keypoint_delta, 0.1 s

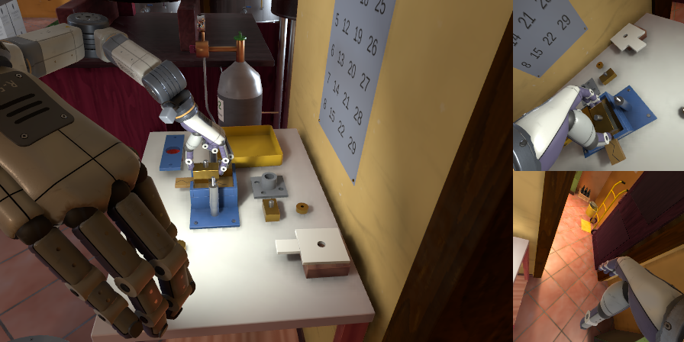R -101 200 178, 0 100 0, 92 0 -38, 96, tips 15 -12 123, 21 106 124, 4 106 125, -13 107 122, -28 104 102. L -108 484 730, -13 99 -1, -99 -13 -9, 56, tips 15 -12 124, 24 -82 125, 7 -82 125, -10 -42 56, -22 -41 51. Base. Camera 598, 2 56 83, 100 -3 0

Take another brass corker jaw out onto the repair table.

R499500500 L503466490516502502486498499t503459489i499521497m499520495r500498499l501500500 B500500500
